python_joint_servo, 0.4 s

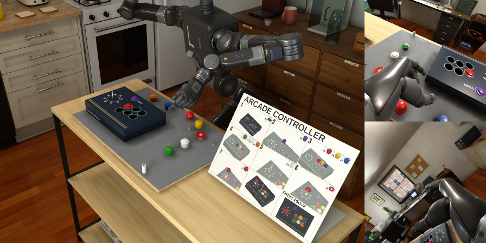R joints 94 52 -25 133 -116 70 -53, 395 -114 468, 34 94 -3, 93 -33 16, 96, tips 15 -12 123, 21 106 124, 4 106 125, -13 107 122, -28 104 102. L joints 50 112 -49 141 47 -42 134, 415 372 97, 53 -48 -70, -59 -80 10, 34, tips 15 -13 124, 15 -81 125, 6 -44 74, -10 -40 66, -22 -40 59. Torso joints 199. Camera 1039 1645 909, -39 -75 -54, -89 46 0
right.servo_j([1.648, 0.905, -0.433, 2.313, -2.021, 1.224, -0.917])
right.gripper.move(0.096)
right.move_thumb(0.015, -0.012, 0.123)
right.move_index(0.021, 0.106, 0.124)
right.move_middle(0.004, 0.106, 0.125)
right.move_ring(-0.013, 0.107, 0.122)
right.move_little(-0.028, 0.104, 0.102)
left.servo_j([0.876, 1.958, -0.861, 2.453, 0.819, -0.735, 2.332])
left.gripper.move(0.034)
left.move_thumb(0.015, -0.013, 0.124)
left.move_index(0.015, -0.081, 0.125)
left.move_middle(0.006, -0.044, 0.074)
left.move_ring(-0.010, -0.040, 0.066)
left.move_little(-0.022, -0.040, 0.059)
torso.move(0.199)

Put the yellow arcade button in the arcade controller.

right.servo_j([1.647, 0.906, -0.434, 2.314, -2.022, 1.224, -0.916])
left.servo_j([0.950, 2.310, -1.241, 2.397, 0.688, -0.173, 2.185])
left.move_thumb(0.014, -0.013, 0.124)
